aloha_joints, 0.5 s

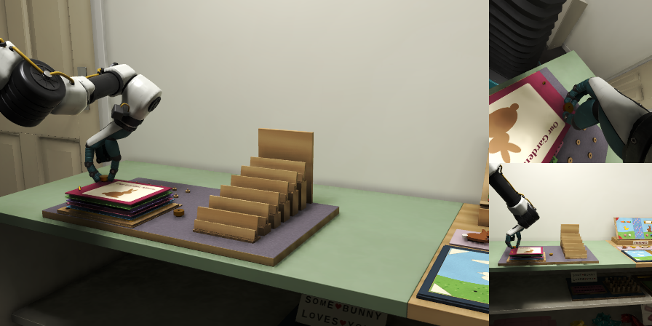R joints 10 40 84 76 -97 -90, 371 -381 79, 0 0 -100, 0 100 0, 16, tips 15 31 124, 24 62 125, 6 62 125, -10 41 64, -21 39 58. Torso joints 432. Base. Camera -793 -989 400, 95 21 -23, 21 -98 -1
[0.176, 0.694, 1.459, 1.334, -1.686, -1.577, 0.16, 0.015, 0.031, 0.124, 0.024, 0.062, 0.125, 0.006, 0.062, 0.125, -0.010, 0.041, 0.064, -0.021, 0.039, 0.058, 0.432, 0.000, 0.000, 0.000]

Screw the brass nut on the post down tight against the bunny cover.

[-0.253, 0.874, 1.830, 1.178, -0.923, -0.583, 0.01, 0.016, 0.040, 0.122, 0.023, 0.057, 0.124, 0.006, 0.056, 0.123, -0.010, 0.041, 0.058, -0.021, 0.040, 0.054, 0.432, 0.000, 0.000, 0.000]
